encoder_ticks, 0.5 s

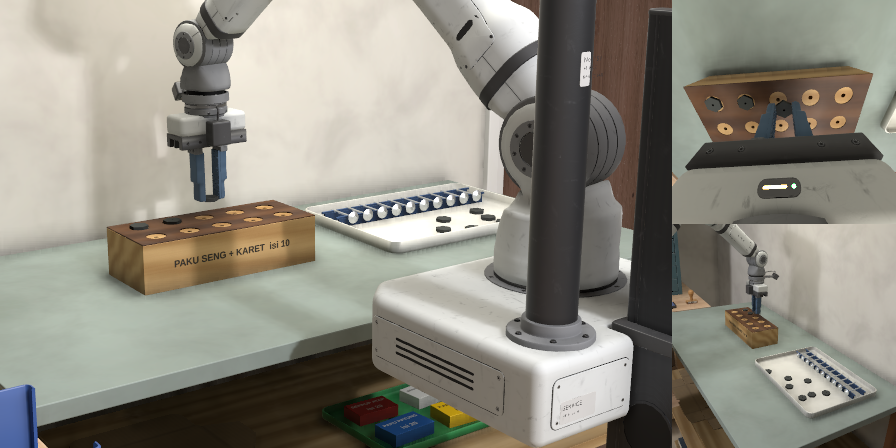R joints -13 41 89 0 51 13, 641 138 113, -1 -1 -100, 2 -100 1, 22. Torso joints 574. Base. Camera -813 948 506, 78 -56 -26, -58 -81 0
1895,2511,3060,2043,2627,2193,22,574,0,0,2048

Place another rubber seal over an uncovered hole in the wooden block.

1886,2525,3053,2049,2617,2215,16,574,0,0,2048
